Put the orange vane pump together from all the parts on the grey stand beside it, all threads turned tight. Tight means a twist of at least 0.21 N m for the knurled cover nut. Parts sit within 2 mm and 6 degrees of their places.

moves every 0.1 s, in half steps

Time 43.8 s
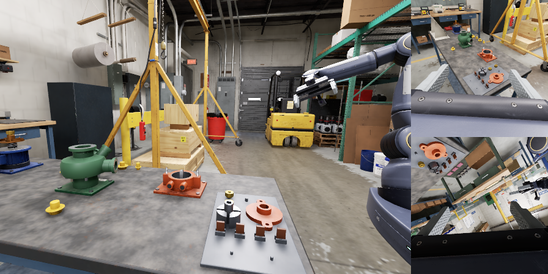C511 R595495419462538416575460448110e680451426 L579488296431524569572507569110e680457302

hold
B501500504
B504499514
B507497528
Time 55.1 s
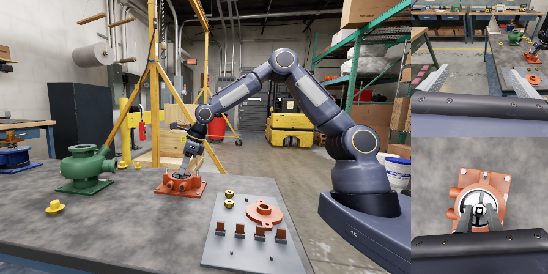C511 R480565421465594499496500600023e566468425 L598488265405524522524507597110e682457323

hold
hold
hold
hold
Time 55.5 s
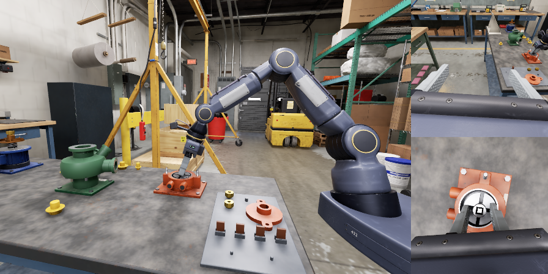C511 R480565421465594499496500600036e566468425 L599488265405524522524507597110e682456323

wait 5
R503500501
hold
hold
hold
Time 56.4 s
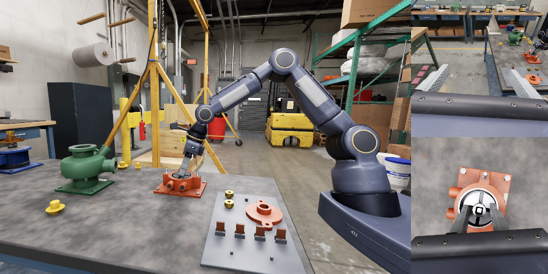C511 R480565422465594499496500600036e566468425 L599488265405524522524507597110e682457323

R502470499
R506444490500500500482
R522446457501504502500
R538468422500508500500
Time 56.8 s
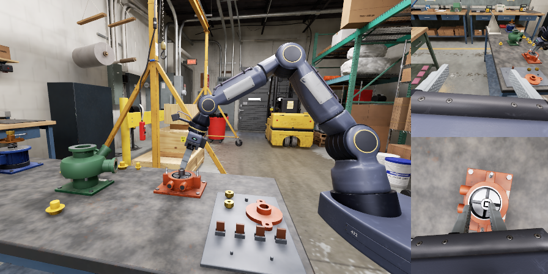C511 R483556415465594500498499600024e570464423 L599488265405524522524508597110e682457323

R547488401500510500500
R548500400500510500500
R550504399500510500500e514484464
R549502397500510500500
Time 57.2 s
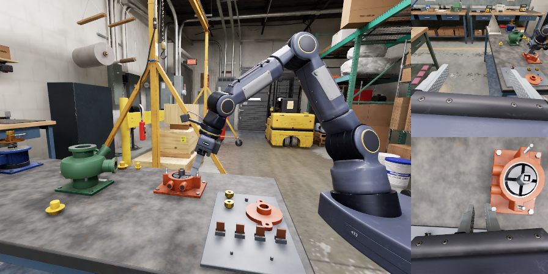C511 R493556393465594502505500600018e575459415 L599488265405524522524507597110e682457323

R550504395499510498500
R549504397499510498500
R548504400500510500500
R550506399500510500500
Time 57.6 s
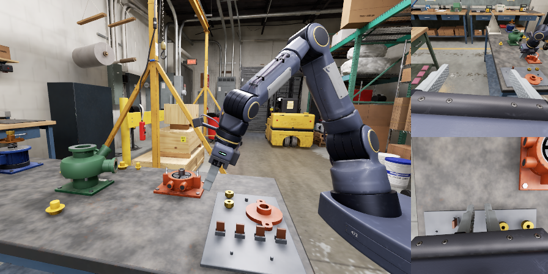C511 R503557371465594505513499599018e577456404 L599488265405524522524507597110e682457323

R547510401499510498500
R542518413499508498500
R530534443
R514544473498502501500
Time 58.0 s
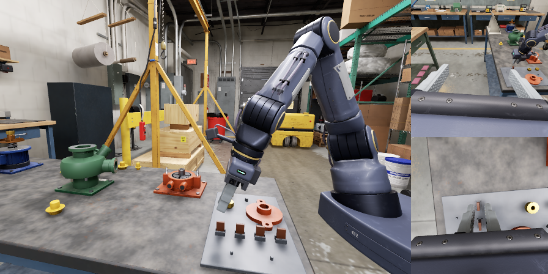C511 R511563355466594507518499598018e576457392 L599488265405524522524507597110e682457323

R505530493
hold
hold
hold
hold
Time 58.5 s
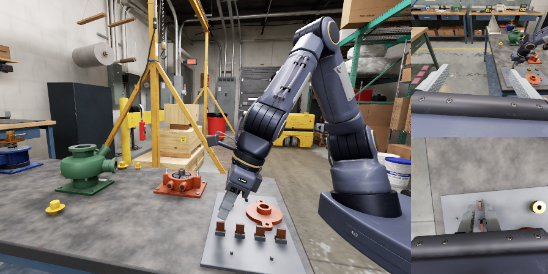C511 R511566355466594506518500598018e575458390 L599488265405524522524507597110e682457323

hold
hold
R499498503
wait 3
R502520499
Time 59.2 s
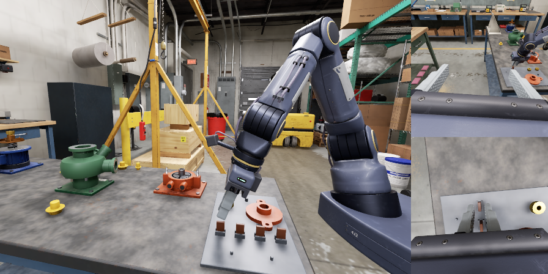C511 R511565355466594506518500598018e574458390 L599488265405524522524507597110e682457323

R502538499500500500482
R503530501
hold
hold
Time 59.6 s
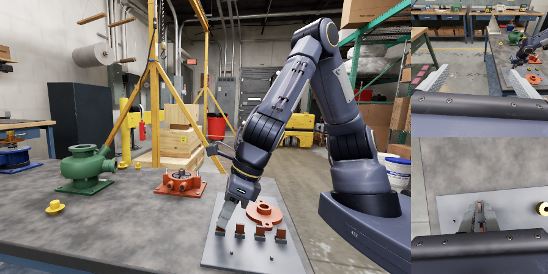C511 R511571355466594506518500598009e572460387 L599488265405524522524507597110e682457323

hold
hold
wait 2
R501464502
R498432508
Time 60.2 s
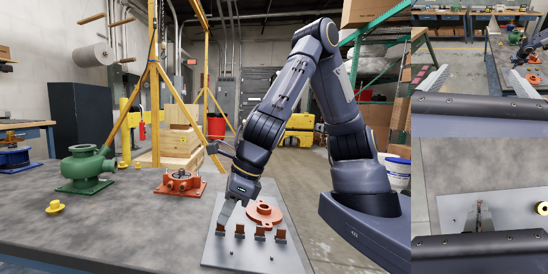C511 R511568355466594506518500598005e574459389 L598488265405524522524507597110e682457323

R489422537
R475428572500502500500
R463448600
R458468615
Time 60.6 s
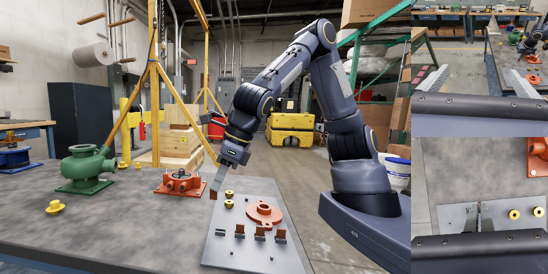C511 R506553369466594506519500598005e579455402 L599488265405524522524507597110e682457323

R457480617502502499500
R455480618
R455482618
R456486620
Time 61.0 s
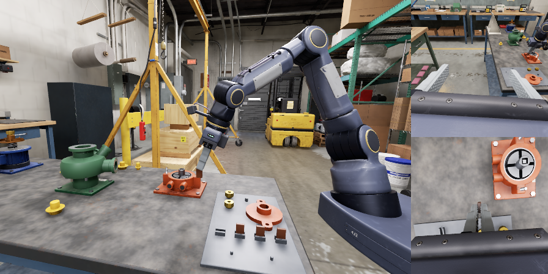C511 R496549394467594507519500598005e580456413 L599488265405524522524507597110e682457323

R457492617500502500500
R458496615
R470512587
R483526554501500502500
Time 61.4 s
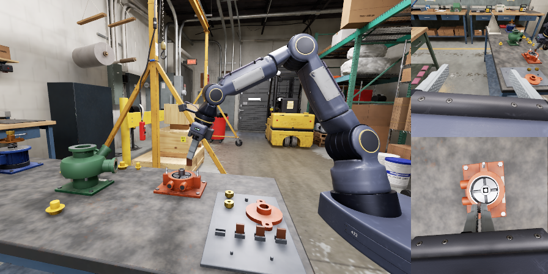C511 R487550417467594507520500598005e576459419 L599488265405524522524507597110e682457323

R492518523
R497504506
hold
hold
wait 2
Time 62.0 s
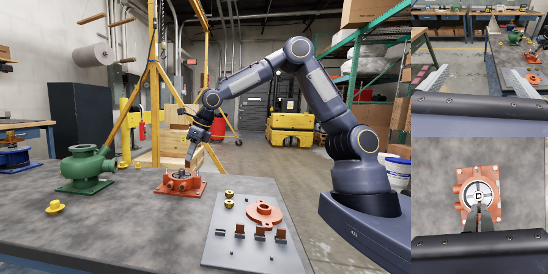C511 R486552421466594507520500598005e575460420 L599488265405524522524507597110e682457323

R503498498
hold
hold
hold
R502520499
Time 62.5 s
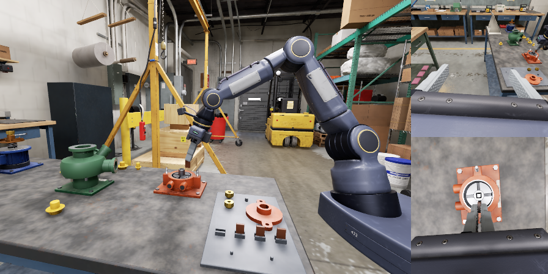C511 R486552420466594507520500598005e575460420 L599488265405524522524507597110e682457323

R502540499
R500542500
R500532500
R502532499
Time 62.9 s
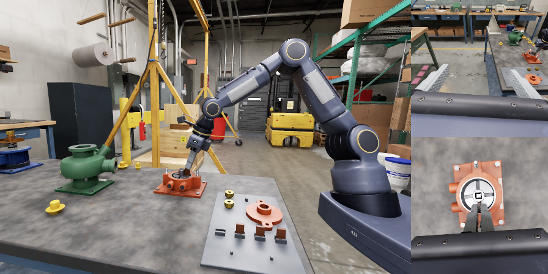C511 R486560420466594507520500598005e571462419 L599488265405524522524507597110e682457323

R502534499
R500524500
hold
R503498501
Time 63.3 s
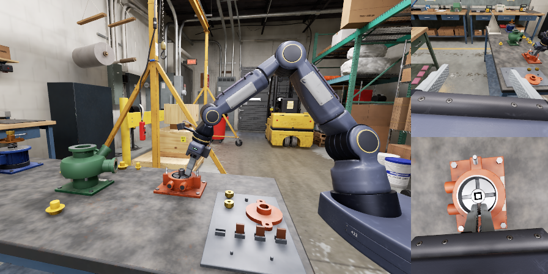C511 R486565420466594507520500598005e569464419 L599488265405524522524507597110e682457323

hold
R502498499500500500511
hold
hold
hold
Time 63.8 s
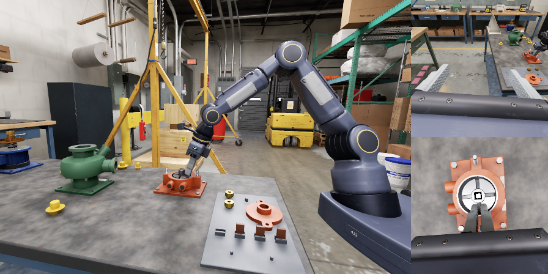C511 R486565420466594507520500598008e569464419 L599488265405524522524507597110e682457323

hold
hold
hold
hold
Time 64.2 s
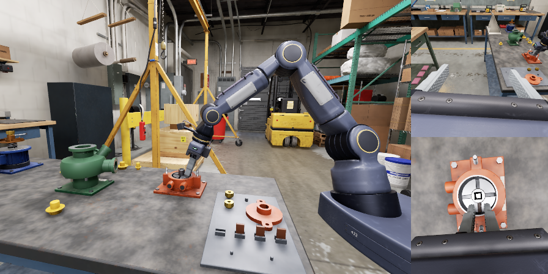C511 R486565420466594507520500598016e569464419 L599488265405524522524507597110e682457323

R502468499
R507442492500500500503
R524444458
R544464424
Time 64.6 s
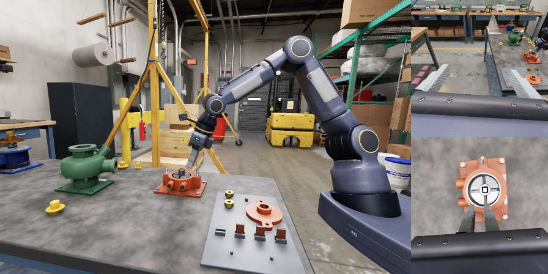C511 R489556414466594507520500598018e574460418 L599488265405524522524507597110e682457323

R553484404
R556498398500498500500
R559506394
R559506394e514488473
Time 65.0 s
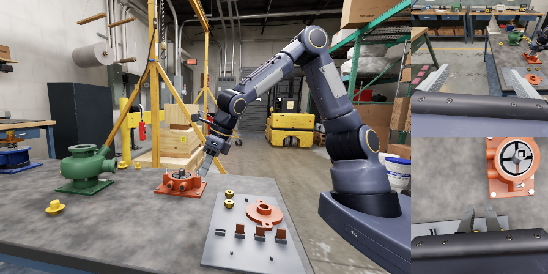C511 R501556392466594507519500598019e580455411 L599488265405524522524507597110e682457323

R556506398
R557506395
R557506395
R558506397500498500500
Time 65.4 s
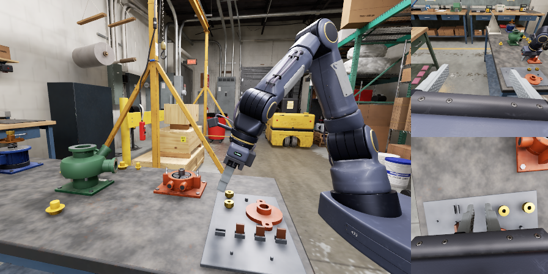C511 R513557369466594507519500598019e582453403 L599488265405524522524507597110e682457323

R556512401
R551518408
R535534440
R516544472
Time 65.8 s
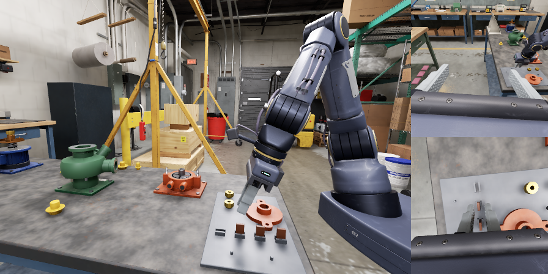C511 R522563353466594507519499598019e582454392 L599488265405524522524507597110e682457323

R505532493
R502512499
hold
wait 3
R499498503
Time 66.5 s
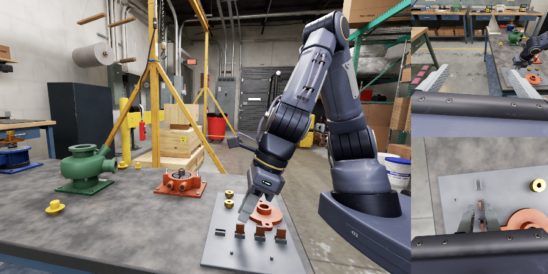C511 R522566352466594507518500598019e580455389 L599488265405524522524507597110e682457323

hold
hold
hold
R501520502
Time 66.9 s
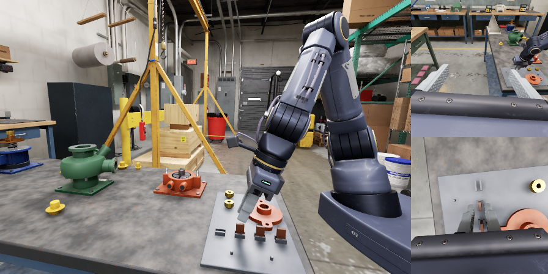C511 R522566353466594506518500598019e580455389 L599488265405524522524507597110e682457323

R501536502500500500481
R503528501
R503508501
hold
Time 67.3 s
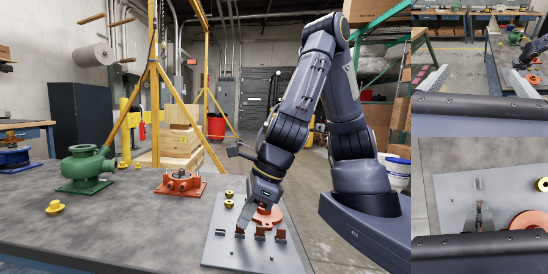C511 R522571353466594507518500598005e578457386 L599488265405524522524507597110e682457323

hold
hold
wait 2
R501470502
R499440505500496500500
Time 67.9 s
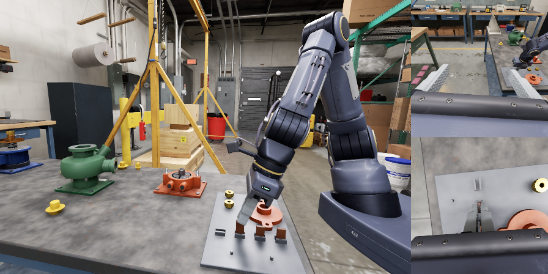C511 R522567353466594506518500598005e579456387 L599488265405524522524507597110e682457323

R486426527500484500500
R469428555500468500500
R456450576499454498500
R449472592499446498500
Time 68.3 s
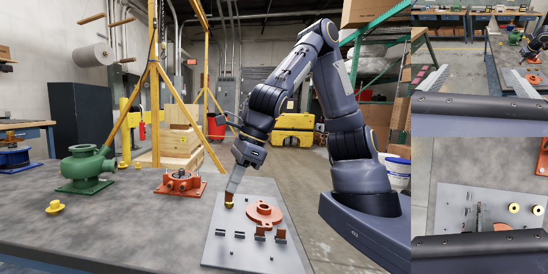C511 R515554366466594497492500600005e584453405 L599488265405524522524507597110e681457323

R447486596500442500500
R446486594499442503500
R449486592501444502500
R450486594501444502500
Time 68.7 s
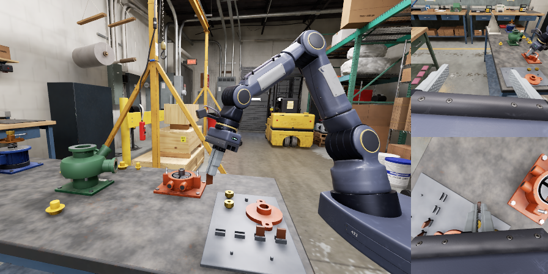C511 R503551386470594483451500587005e584455420 L599488265405524522524507597110e682457323

R448486597501440502500
R450488596500440500500
R449490599500440500500
R448492602501440502500
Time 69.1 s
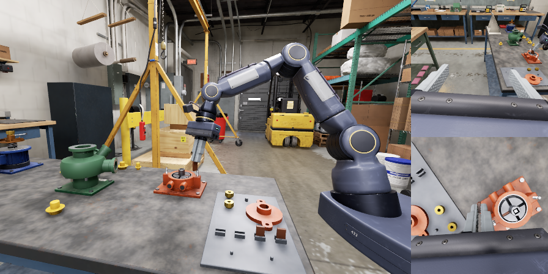C511 R492549407480594472419501558005e577462429 L599488265405524522524507597110e682457323

R450496601501440502500
R451498595501442502500
R462510578501454502500
R477524548501472502500
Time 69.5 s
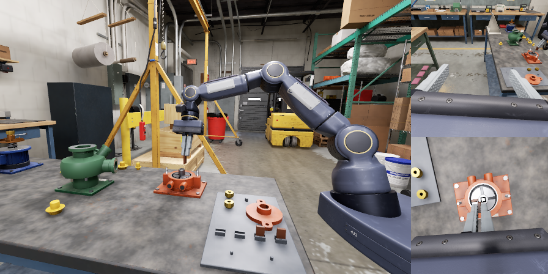C511 R482550426492594466403500525005e564476437 L598488265406524522524507597110e682457323

R491520524501486502500
hold
R502498499
hold
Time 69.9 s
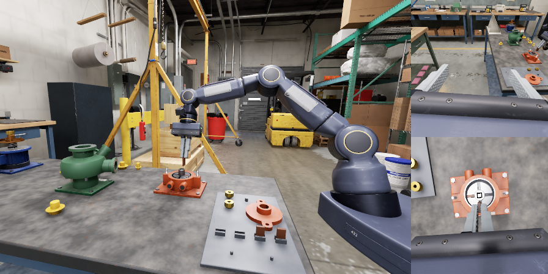C511 R482552428493594466402500521005e562479438 L599488265405524522524507597110e682457323

hold
R502498499500498500500
R502506499
R499526498
R499540498
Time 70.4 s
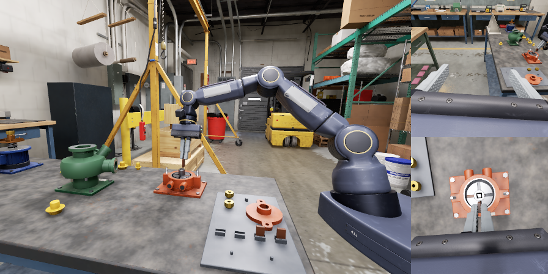C511 R481555427493594466402500520005e561480438 L599488265405524522524507597110e682457323

R502536499
R502530499
R502532499
R502532499
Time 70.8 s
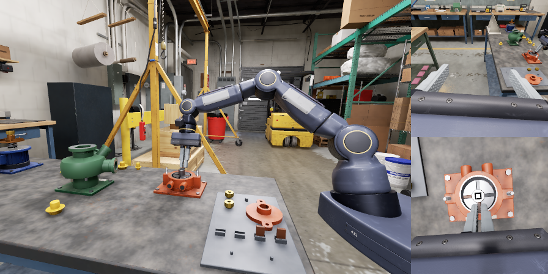C511 R481563427493594466402500520005e559483439 L599488265405524522524507597110e682457323

hold
R502502499
hold
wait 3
R503498498
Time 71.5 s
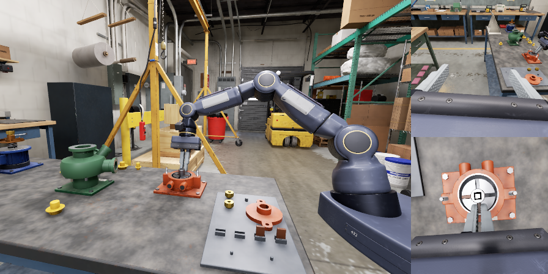C511 R481565427493594466402500520005e559484439 L599488265405524522524507597110e682457323

hold
R502498496
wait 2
R502498496500500500511
hold
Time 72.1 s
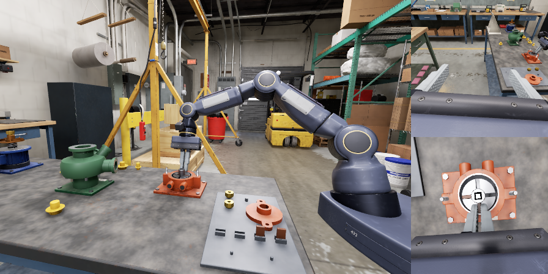C511 R481565427493594466402500520005e559484439 L598488265405524522524507597110e682457323

hold
hold
hold
hold
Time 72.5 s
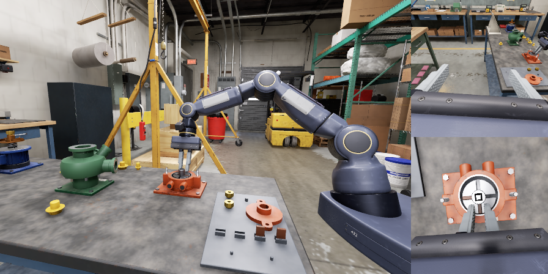C511 R481565427493594466402500520016e559484439 L599488265405524522524507597110e682457323

R503466498500502500500
R508436491500506500500
R530440457500524500503
R552466422500544500500
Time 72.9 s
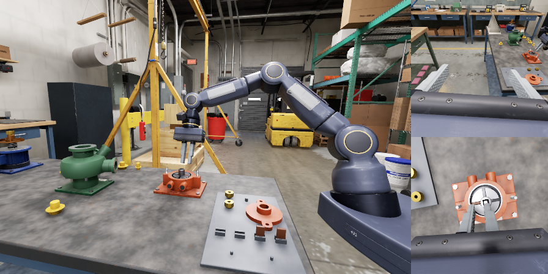C511 R485556420489594467405500533016e564476437 L598488265405524522524508597110e682457323

R563486406500554500500
R567498401500556500500
R568504403502556499500
R570504402501558497500
